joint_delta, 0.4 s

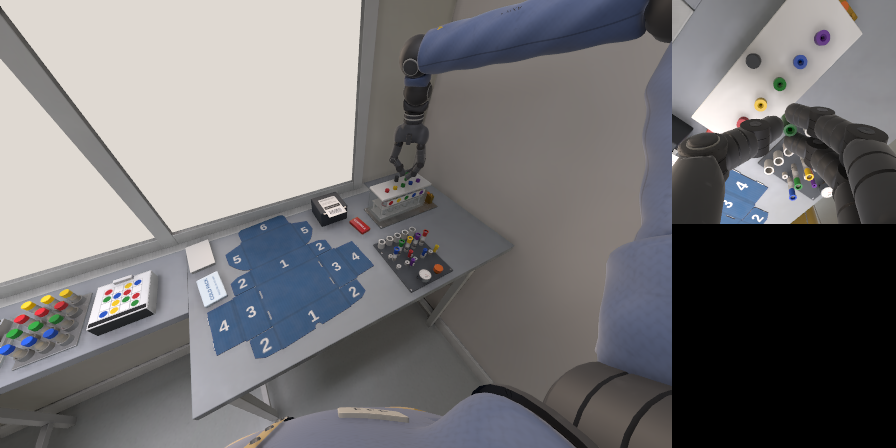R joints 123 38 -132 91 -76 25 -102, 821 -377 217, -6 -7 -100, -52 -85 9, 0, tips 0 -12 177, 15 10 178, -15 11 178. Torso joints 749. Base. Camera 139 -18 668, 70 -10 -71, -14 -99 0

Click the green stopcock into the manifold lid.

R484484493455509501475500t500501499i500500500m500499499 B500500500
